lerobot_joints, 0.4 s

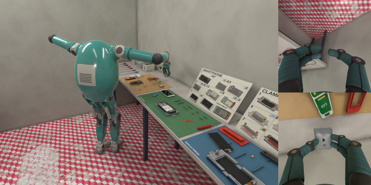R joints -17 81 22 100 78 -66 -39, 365 -598 83, 34 -6 -94, 71 68 21, 30, tips 0 -24 145, 12 23 147, -12 23 146. L joints 38 109 -45 130 -100 45 140, 387 382 117, 37 -9 -92, -5 99 -12, 14, tips 0 16 129, 12 -15 131, -12 -15 131. Torso joints 472. Base. Camera -1290 -830 626, 86 29 -42, 31 -95 -2
{"right_j1.pos": -16.9, "right_j2.pos": 81.1, "right_j3.pos": 21.9, "right_j4.pos": 100.0, "right_j5.pos": 78.5, "right_j6.pos": -66.2, "right_j7.pos": -39.1, "right_grip.pos": 24, "right_thumb_x.pos": 0.0, "right_thumb_y.pos": -24.4, "right_thumb_z.pos": 145.1, "right_index_x.pos": 11.5, "right_index_y.pos": 23.2, "right_index_z.pos": 146.5, "right_middle_x.pos": -11.5, "right_middle_y.pos": 23.2, "right_middle_z.pos": 146.4, "left_j1.pos": 37.9, "left_j2.pos": 108.8, "left_j3.pos": -44.9, "left_j4.pos": 129.6, "left_j5.pos": -100.0, "left_j6.pos": 44.6, "left_j7.pos": 140.4, "left_grip.pos": 11, "left_thumb_x.pos": 0.0, "left_thumb_y.pos": 16.4, "left_thumb_z.pos": 129.5, "left_index_x.pos": 11.5, "left_index_y.pos": -15.1, "left_index_z.pos": 130.7, "left_middle_x.pos": -11.5, "left_middle_y.pos": -15.1, "left_middle_z.pos": 130.8, "t1.pos": 471.6, "forward.pos": 0.0, "left.pos": 0.0, "turn_left.pos": 0.0}

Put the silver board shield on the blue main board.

{"right_j1.pos": -16.4, "right_j2.pos": 81.3, "right_j3.pos": 21.2, "right_j4.pos": 100.1, "right_j5.pos": 78.3, "right_j6.pos": -66.1, "right_j7.pos": -38.7, "right_grip.pos": 13, "right_thumb_x.pos": 0.0, "right_thumb_y.pos": -18.8, "right_thumb_z.pos": 143.7, "right_index_x.pos": 11.5, "right_index_y.pos": 19.2, "right_index_z.pos": 145.7, "right_middle_x.pos": -11.5, "right_middle_y.pos": 18.5, "right_middle_z.pos": 145.3, "left_j1.pos": 38.0, "left_j2.pos": 108.4, "left_j3.pos": -44.9, "left_j4.pos": 129.1, "left_j5.pos": -99.9, "left_j6.pos": 44.7, "left_j7.pos": 140.0, "left_grip.pos": 11, "left_thumb_x.pos": 0.0, "left_thumb_y.pos": 16.2, "left_thumb_z.pos": 129.4, "left_index_x.pos": 11.5, "left_index_y.pos": -14.5, "left_index_z.pos": 130.6, "left_middle_x.pos": -11.5, "left_middle_y.pos": -14.5, "left_middle_z.pos": 130.7, "t1.pos": 471.6, "forward.pos": -51.4, "left.pos": -23.2, "turn_left.pos": -9.8}
